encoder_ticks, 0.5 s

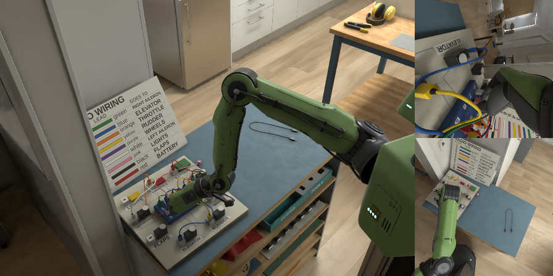R joints -60 136 113 -53 96, 521 -432 946, 22 -67 -71, 95 32 0, 2, tips 16 35 124, 16 58 126, 7 45 62, -10 43 55. Torso joints 720. Base. Camera 679 379 1941, -25 -71 -66, -93 37 -4
1370,3599,3336,1447,3139,2,16,35,124,16,58,126,7,45,62,-10,43,55,720,0,0,2048

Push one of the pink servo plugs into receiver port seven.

1365,3602,3334,1446,3144,0,16,47,120,18,44,121,7,45,63,-10,43,56,720,0,0,2048
